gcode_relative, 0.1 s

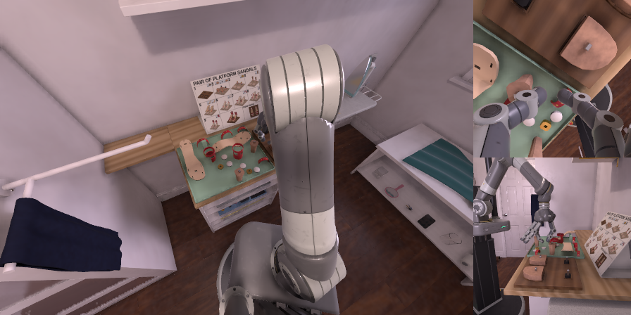R 579 103 120, 3 -2 -100, -39 -92 1, 13, tips 0 -19 176, 30 124 158, 0 17 178, -30 124 158. Camera 11 167 757, 57 9 -82, 15 -99 0

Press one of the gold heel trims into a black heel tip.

G91 G1 X-25.8 Y12.7 Z-10.3 A0.4 B0.2 C-6.4 S13.6
